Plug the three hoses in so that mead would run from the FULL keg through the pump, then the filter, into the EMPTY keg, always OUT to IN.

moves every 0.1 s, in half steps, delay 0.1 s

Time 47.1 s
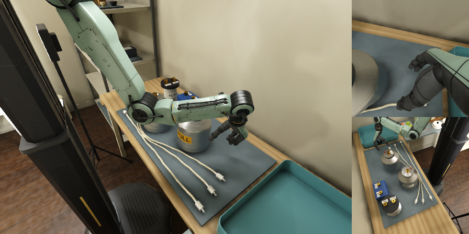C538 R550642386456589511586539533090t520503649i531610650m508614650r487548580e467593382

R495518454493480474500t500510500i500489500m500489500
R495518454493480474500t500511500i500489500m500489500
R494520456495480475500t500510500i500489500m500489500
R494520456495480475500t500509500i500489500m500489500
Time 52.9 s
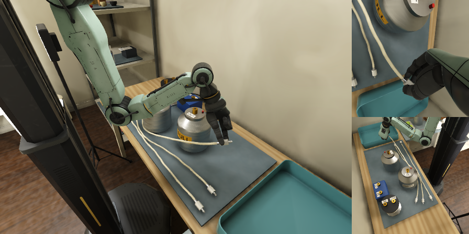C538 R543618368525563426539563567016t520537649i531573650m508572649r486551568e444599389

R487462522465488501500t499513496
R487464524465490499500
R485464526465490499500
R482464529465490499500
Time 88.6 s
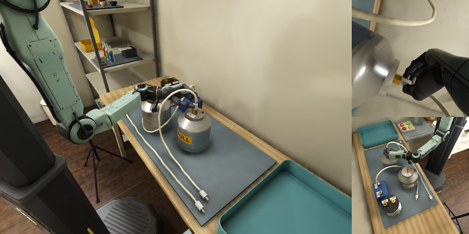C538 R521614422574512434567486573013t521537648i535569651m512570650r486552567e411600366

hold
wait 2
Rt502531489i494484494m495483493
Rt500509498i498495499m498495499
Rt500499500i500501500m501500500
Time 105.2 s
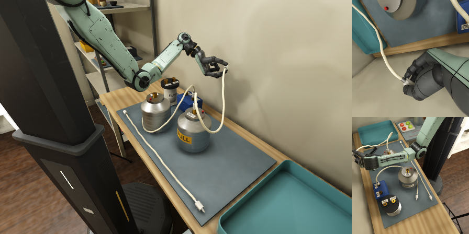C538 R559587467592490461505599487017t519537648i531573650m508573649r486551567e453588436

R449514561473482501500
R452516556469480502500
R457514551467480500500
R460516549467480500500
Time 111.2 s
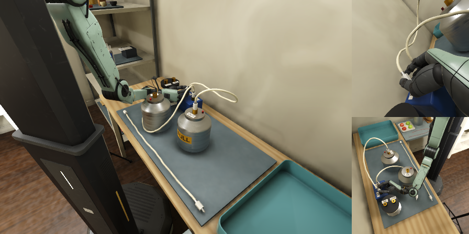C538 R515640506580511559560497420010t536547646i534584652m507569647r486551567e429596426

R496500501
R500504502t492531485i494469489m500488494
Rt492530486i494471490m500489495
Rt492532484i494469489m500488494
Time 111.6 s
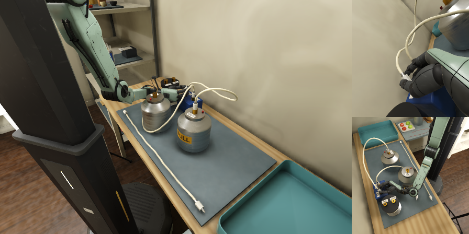C538 R515640506580510559559499420011t535545646i534582652m506568647r486551567e429596426

R500504500t492533484i494470490
hold
hold
R500490500
R500476500
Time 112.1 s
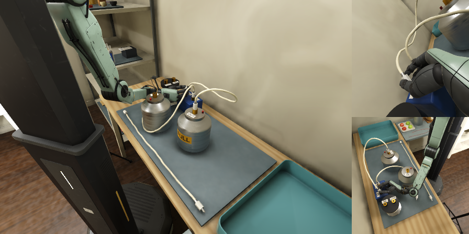C538 R515640506580510559559499420010t535545646i534582652m506568647r486551567e429596425

R500468498500500498500
R501470496501498496500
R501482496t493534484
R500494498500500498500
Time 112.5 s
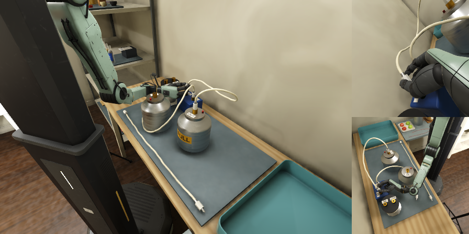C538 R515634506580510560560498420010t534545646i534582652m506568647r486551567e428597421

Rt493531485i494471490m501490495
Rt492525489i495475492m501494497r500501499
Rt495518493i496482495m501496498r500501500
Rt498506498i499494499m499498499r500500501
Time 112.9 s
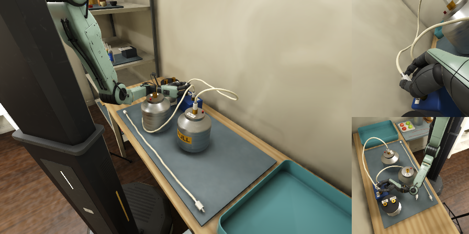C538 R515634505580509560560498420011t534544646i533582652m507568647r486552567e428597421

Rt500501500i501500500m499499500r500499501
Rr500499500
Rt485497501i498490497m502505502r500497512
Rt485503500i497487497m502503502r500497511
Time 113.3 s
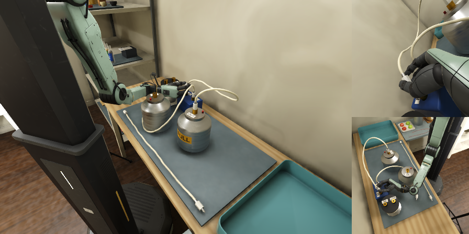C538 R515634505580509560560498420014t535542647i533583652m506568648r486551568e428597421

Rt489510498i497486497m501499500r500499506
Rt501521493m500491496r500501497
Rt506522492m499489495r500500496
Rt506517495i499494498m500493497r500500497
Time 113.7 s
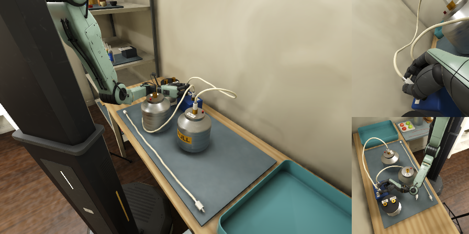C538 R515634505580509560560498420015t523540649i531576651m508572649r486549575e428597421

Rt503513496m500494498r500501497
Rt500511497i499493498m500494497r500501497
Rt499509497i499493498r500501497
Rt498508498i499494499m499496498r500501497
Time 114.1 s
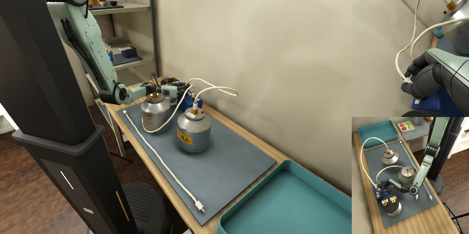C538 R515634505580509560560498420015t527540648i531577651m508571649r486550571e428597421

Rt497506498i499495499m500498499r500501497
Rt498507498m500497499r500501498
Rm500497499
Rt499508498
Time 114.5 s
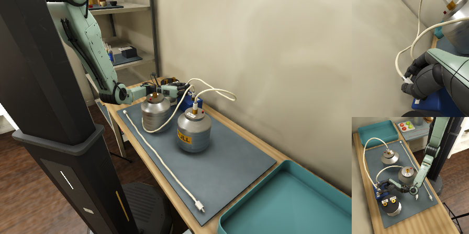C538 R515634505580509560560498420016t525539649i531577651m508571649r486551568e428597421

hold
hold
R502504500497502493500
R505508503492506488500
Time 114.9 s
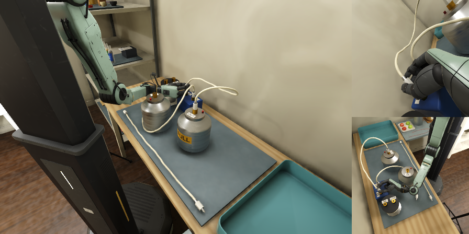C538 R515634505580509560560498420016t525539649i531577651m508572649r486551568e428597421

R505510503490506488500
R505508503490506488500
R506508501491506486500
R506506501492506488500t499509498
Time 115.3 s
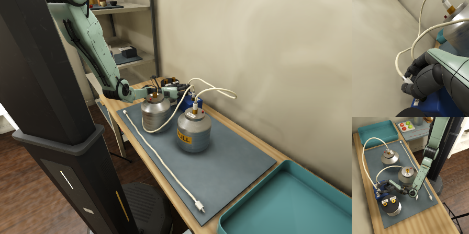C538 R516635506583505556556487418016t525539649i531577651m508572649r486551568e431595429

R504506501495504493500
hold
Rt499508498
Rt499507498
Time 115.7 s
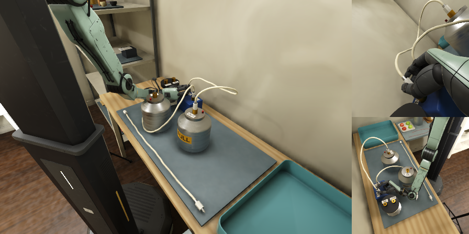C538 R517636506585502553552481417015t525539649i531577651m508572649r486551568e433592436

Rt498506498m500497499
Rr500500501
Rt498506498
Rt499507498
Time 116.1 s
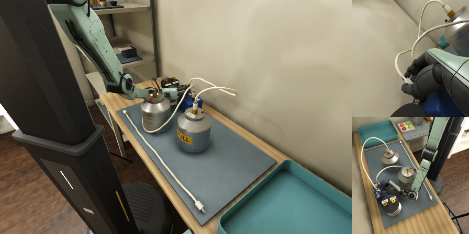C538 R517636506585502553552481417016t524539649i531576651m508572649r486551568e433592436

Rt500509498
R498500500t500510497m500496498
R498504500r500500499
R498508500
R498508502
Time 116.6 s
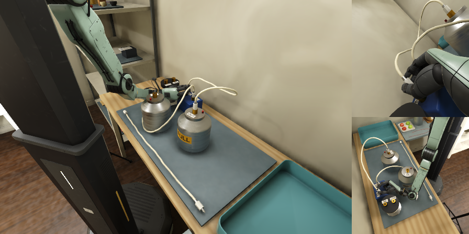C538 R517637506585502553552481417015t525539648i531576651m508572649r486551568e433592437

R498506502t501510497m500495498
R498504500t501511497i499495498
Rt501511497i499494498
Rt501512496i499494498m499493497
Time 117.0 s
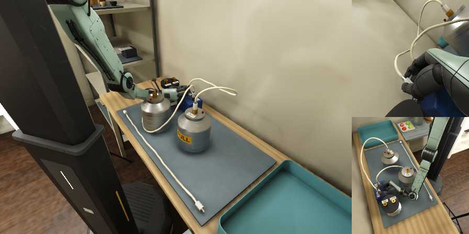C538 R516638506585502553552481417014t526541648i531576651m508572649r486551568e433591438

Rt501513496i499493498
Rt502514495i499492498m499492496
hold
Rt502515495i498491498m500491496
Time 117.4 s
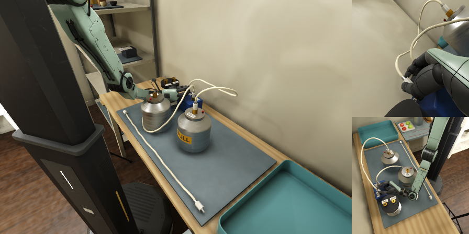C538 R516638506585502553552481417013t527542648i531577651m507571649r486551568e433592438

Rt502515495
Ri498490497
hold
R498496500496498497500t499510497i499491498
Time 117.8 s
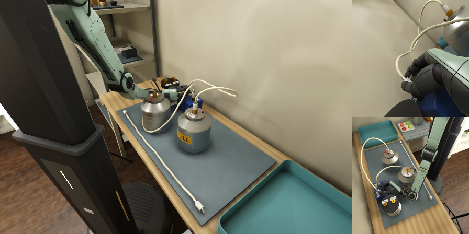C538 R516638506585502553552481417009t530546647i531576651m507571648r486551568e433592438

R500496502495498495500t498508498i499492498m500492497
R500498500495498495500i499493498m500494497
R502500500497500495500t495506498i500496499m500498499
R500504498t494504499i500498499m500499500
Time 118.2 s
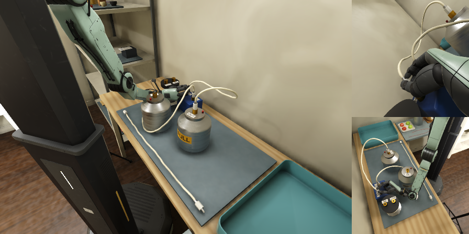C538 R516638506584502554553476419007t531545647i530573650m507569648r486551568e434591439

R500504500t490500500i500497499m501501501
R498506502t491497501m501502501
R498504502t494492502i500501500m501504501r501495509
Ri500502501m500503501
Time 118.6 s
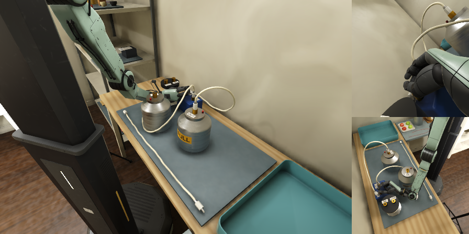C538 R516639506584501554552476418006t521545647i530570649m508570649r486551568e434590441

Rr500497508
Rr500502505
hold
hold
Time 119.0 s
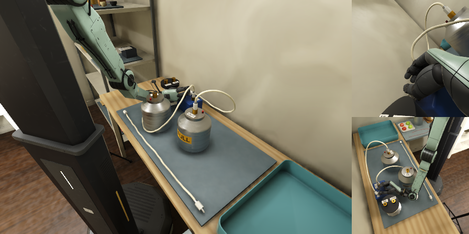C538 R516639506584501554552476418013t519540648i530572650m508572650r487548578e434590441

Rr500500501
hold
hold
hold
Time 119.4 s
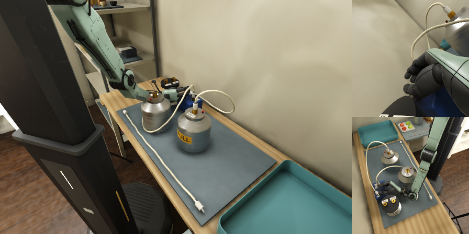C538 R516639506584501554552476418013t519540648i530572650m508572650r487548580e434590441

hold
hold
hold
hold
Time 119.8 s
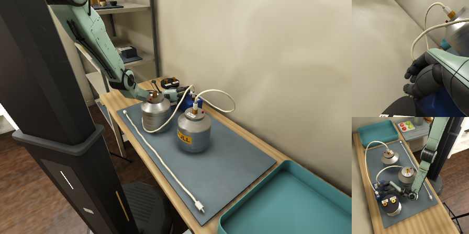C538 R516639506584501554552476418013t519540648i530572650m508572650r487548580e434590441

hold
hold
hold
hold
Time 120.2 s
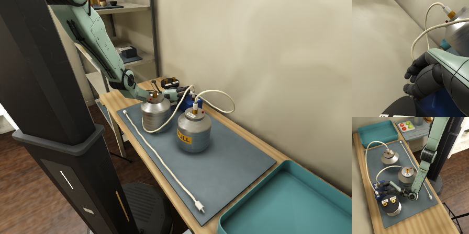C538 R516639506584501554552476418013t519540648i530572650m508572650r487548580e434590441

R493484495504502499500t500497500i500503500m500503500
R485466491506502499500t500494500i500506500m500506500
R484460487508502500500t500491500i500509500m500509500
R482458480515506499500
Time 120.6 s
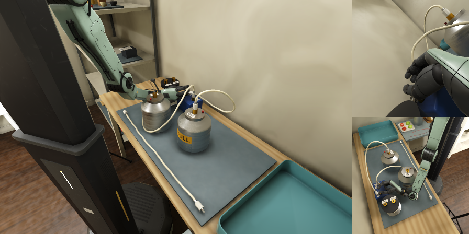C538 R514634505585499553551478417021t519536648i530576650m508576650r487548580e431594433

R475458473524510501500
R475464473533512500500
R480472476535514499500
R487478483535514499500
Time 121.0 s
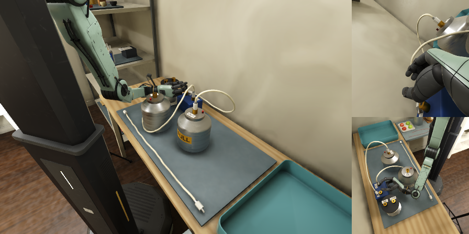C538 R509625499589490545545496411032t519531648i530582650m508582650r487548580e428596427

R494482491535514501500
R499482496535514501500
R502482498535514501500
R504482501534514503500
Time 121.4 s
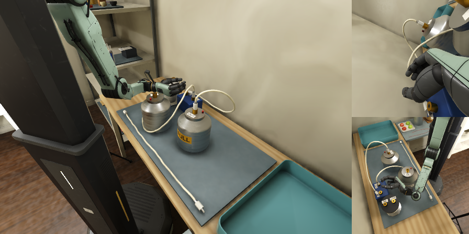C538 R508621496593480532535520409032t519531648i530582650m508582650r487548580e428594432

R507482505534514503500
R511484506534514503500
R513484507534514503500
R513486509534516503500
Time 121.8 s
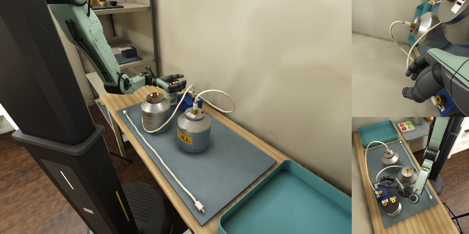C538 R510617496596475516525544414032t519531648i530582650m508582650r487548580e430592438

R515488509534514505500
R515488507534514505500
R513490507534514503500
R513492509534514503500
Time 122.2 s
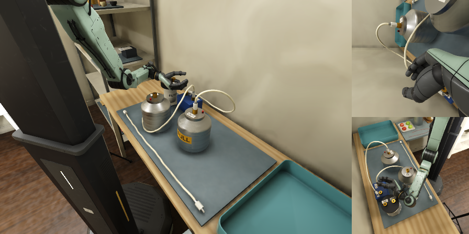C538 R513615497597476500516563424032t519531648i530582650m508582650r487548580e433589443

R515496507532514502500
R515496507534516503500
R513498507534516505500
R513500507534514505500
